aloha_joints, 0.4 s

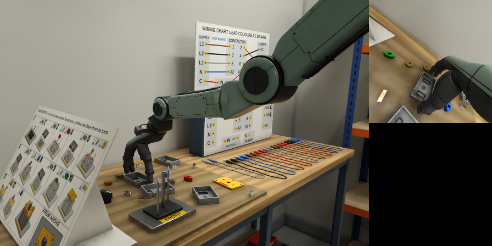R joints -21 41 39 -1 -43 1, 771 282 45, -1 0 -100, 94 34 -1, 100, tips 20 -4 149, 30 116 150, 8 116 150, -13 48 80. Torso joints 788. Base. Camera -166 519 399, 90 -38 -19, -39 -92 2
[-0.365, 0.715, 0.681, -0.015, -0.757, 0.024, 0.87, 0.020, -0.004, 0.149, 0.030, 0.116, 0.150, 0.008, 0.116, 0.150, -0.013, 0.048, 0.080, 0.788, 0.000, 0.000, 0.000]

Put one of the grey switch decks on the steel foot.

[-0.364, 0.743, 0.581, -0.016, -0.682, 0.025, 0.88, 0.020, -0.004, 0.149, 0.031, 0.116, 0.151, 0.008, 0.116, 0.150, -0.013, 0.048, 0.080, 0.788, 0.000, 0.000, 0.000]
